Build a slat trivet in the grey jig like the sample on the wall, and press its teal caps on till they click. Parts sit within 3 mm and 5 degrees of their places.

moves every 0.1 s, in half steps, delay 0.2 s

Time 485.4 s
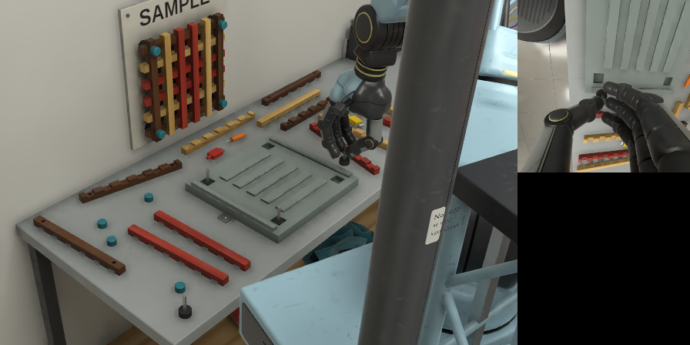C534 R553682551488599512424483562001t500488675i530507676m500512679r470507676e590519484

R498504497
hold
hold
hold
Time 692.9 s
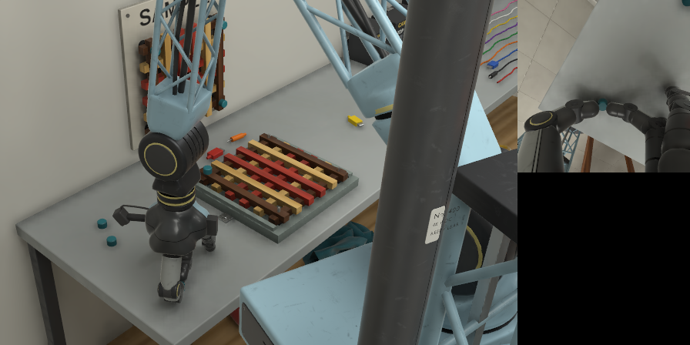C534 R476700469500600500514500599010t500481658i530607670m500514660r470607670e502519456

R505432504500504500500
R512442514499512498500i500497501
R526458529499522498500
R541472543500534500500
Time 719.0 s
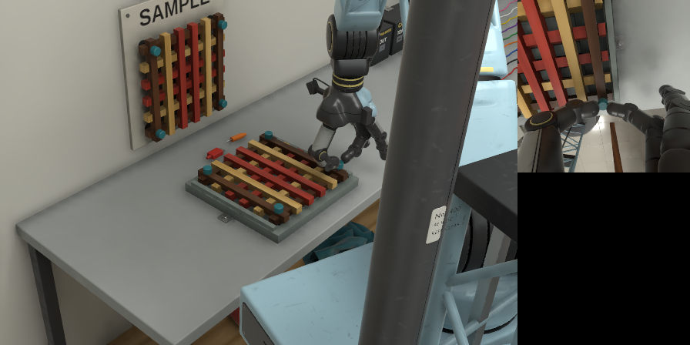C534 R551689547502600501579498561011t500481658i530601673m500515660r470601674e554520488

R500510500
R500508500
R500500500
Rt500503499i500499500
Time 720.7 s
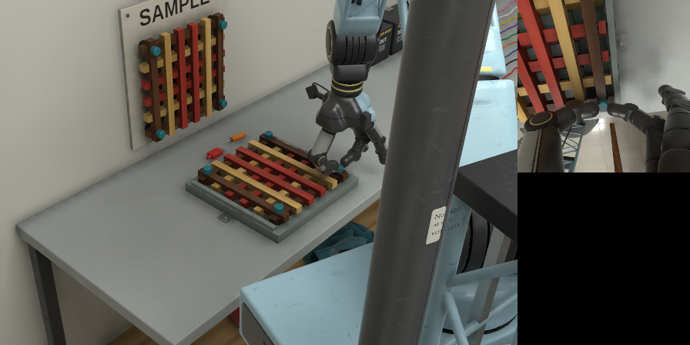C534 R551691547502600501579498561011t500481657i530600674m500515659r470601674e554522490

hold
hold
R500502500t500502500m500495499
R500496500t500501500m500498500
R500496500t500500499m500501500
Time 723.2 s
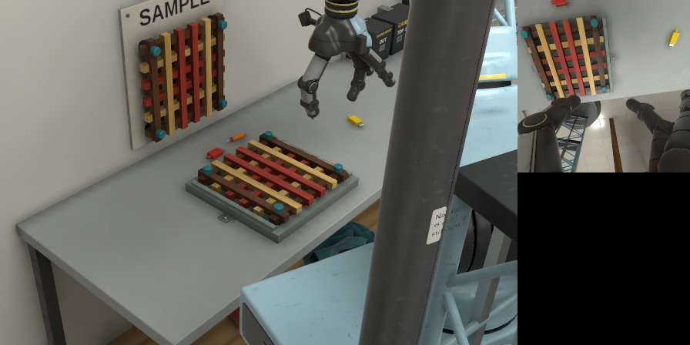C534 R544654554502600501579498561084t500445677i530624657m500552678r470624657e553506469

R473508525m500501500e496514521
R487504510
hold
R500500500
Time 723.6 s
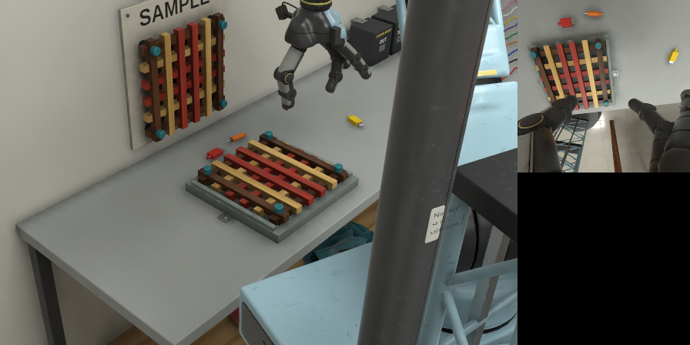C534 R534655562502600500579499562089t500442676i530624657m500555678r470624657e549511475

hold
hold
hold
R507500505
R518500511
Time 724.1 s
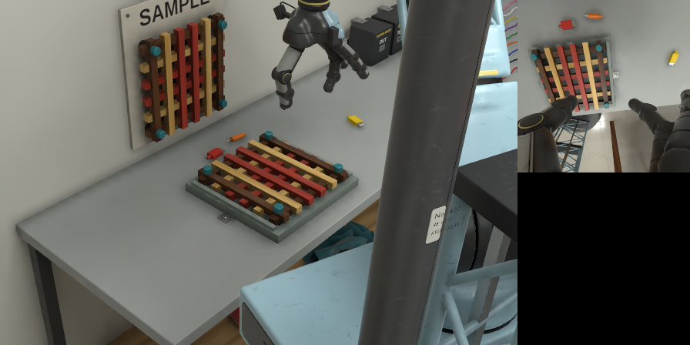C534 R534655562501600500579499562090t500442676i530624657m500555678r470624657e549511476

R534500522
R546500531
R553500536
R553500536500502500500
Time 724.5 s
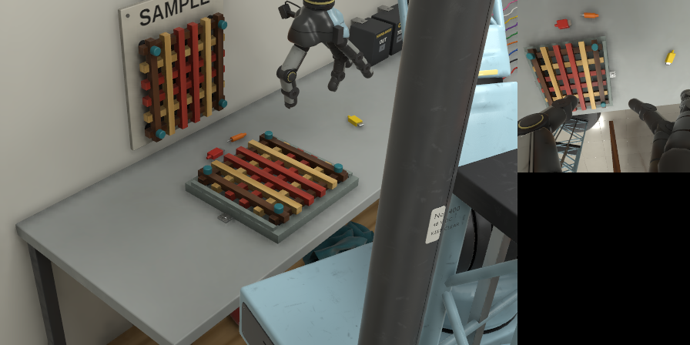C534 R537655565501600500579499562090t500442676i530624657m500555678r470624657e551512477

R540500525
R525500515
hold
R504498502
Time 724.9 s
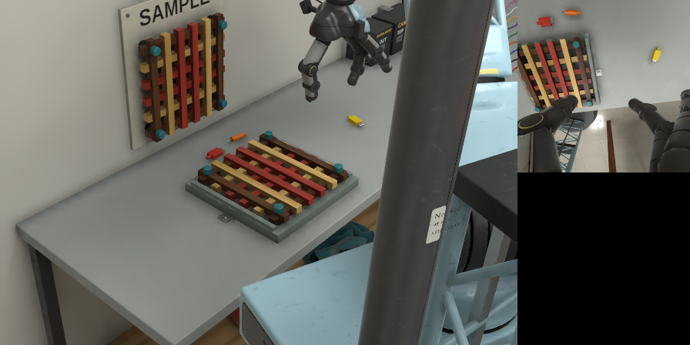C534 R548655572501600500579499561090t500442676i530624657m500555678r470624657e555514481

R500500500
hold
hold
hold
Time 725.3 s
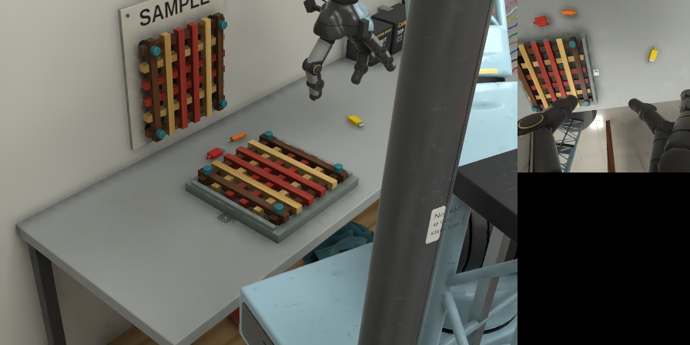C534 R549655572501600500579499561090t500442676i530624657m500555678r470624657e555515482

hold
hold
hold
hold
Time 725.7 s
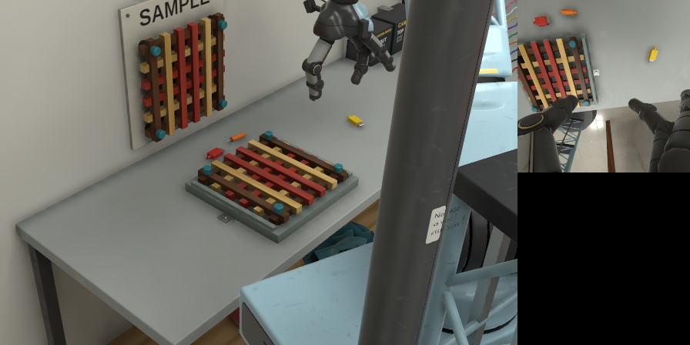C534 R549655572501600500579499561090t500442676i530624657m500555678r470624657e555515482

hold
hold
hold
hold
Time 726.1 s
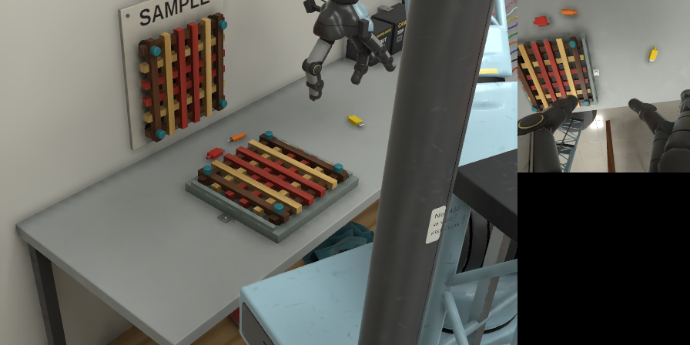C534 R549655572501600500579499561090t500442676i530624657m500555678r470624657e555515482

done
